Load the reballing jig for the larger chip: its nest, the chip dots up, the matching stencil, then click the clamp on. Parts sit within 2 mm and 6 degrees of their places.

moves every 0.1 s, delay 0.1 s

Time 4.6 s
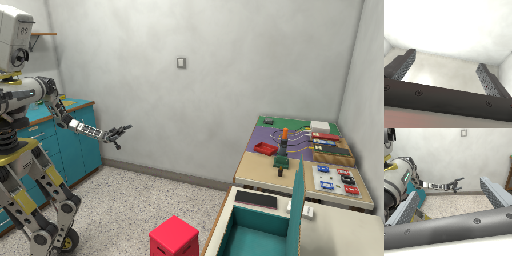C520 R348538459519511598598493482110e288586408 L397634598576460449549484585110e294620625

L436613517474487545500
L424603514476486542500
L417590511479485539500
L415576509483485535500e465489490
L418561506486486530500e471489493
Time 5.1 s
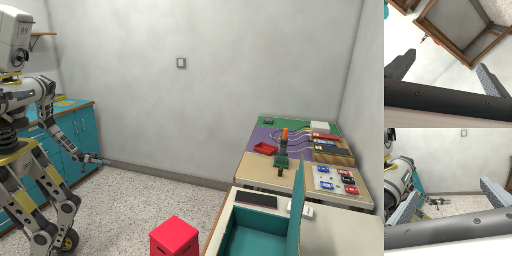C520 R348538459519511598598493482110e288586408 L357690605597516479509553584110e270619617

L426548504488488525500
L437535502491490520500
L452523501494492514500
L469514501496495509500
L485507501498498504500
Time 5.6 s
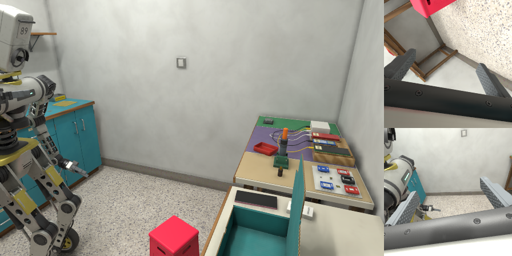C520 R348539459519511598598493482110e288586408 L323711607587549492471564571110e258614613

hold
L501500499500500500500
hold
hold
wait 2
B502500504
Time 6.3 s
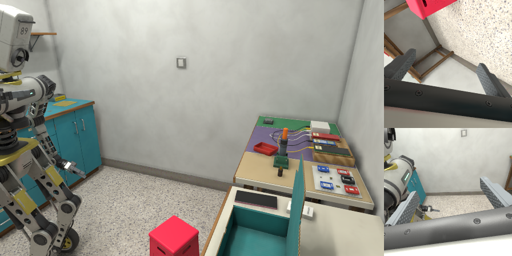C520 R348539459519511598598493482110e288586408 L321712607586551492469564570110e257613612

B504500511
L500500500 B508500519
B511500527
R501500501 B514501535
B517501542
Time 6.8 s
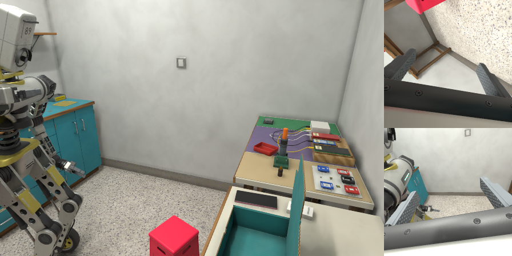C520 R356538464513511599599493488110e298585408 L320712609586551498464564568110e256613611

L499500501 B520501548
R501500500 B522501555
B524501561
B526501566
L500500500500499500500 B528502570
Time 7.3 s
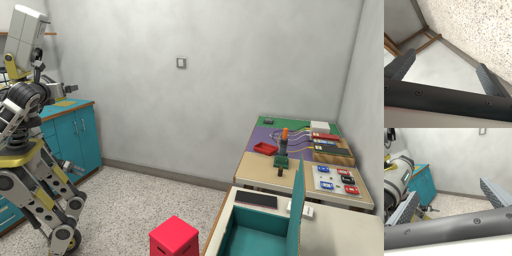C520 R380538481492511599599493509110e333585414 L315711616585551515451564559110e253613605

B530502574
B531502577
B532502580
B532503582
R500500501 B533503583
